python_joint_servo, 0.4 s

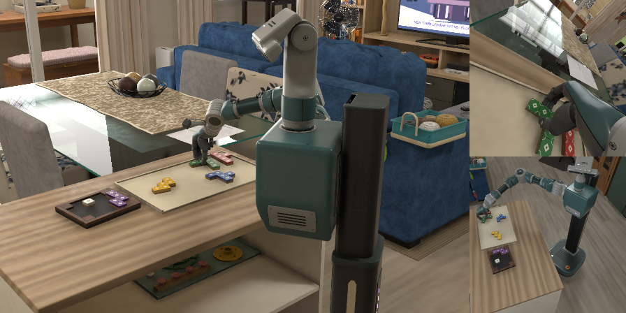R joints 103 78 -122 74 66 -46 56, 540 -607 28, 1 0 -100, 72 -69 0, 23, tips 15 27 124, 23 65 125, 6 65 126, -10 40 63, -21 39 57. Torso joints 612. Base. Camera -241 1220 788, 32 -88 -35, -94 -34 0
arm.servo_j([1.799, 1.357, -2.135, 1.300, 1.159, -0.796, 0.972])
arm.gripper.move(0.023)
arm.move_thumb(0.015, 0.027, 0.124)
arm.move_index(0.023, 0.065, 0.125)
arm.move_middle(0.006, 0.065, 0.126)
arm.move_ring(-0.010, 0.040, 0.063)
arm.move_little(-0.021, 0.039, 0.057)
torso.move(0.612)
base.move(0.000, 0.000, 0.000)

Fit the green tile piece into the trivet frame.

arm.servo_j([1.829, 1.370, -2.111, 1.314, 1.163, -0.841, 0.943])
arm.gripper.move(0.008)
arm.move_thumb(0.016, 0.039, 0.121)
arm.move_index(0.023, 0.061, 0.124)
arm.move_middle(0.006, 0.058, 0.123)
arm.move_ring(-0.010, 0.040, 0.060)
arm.move_little(-0.020, 0.040, 0.054)
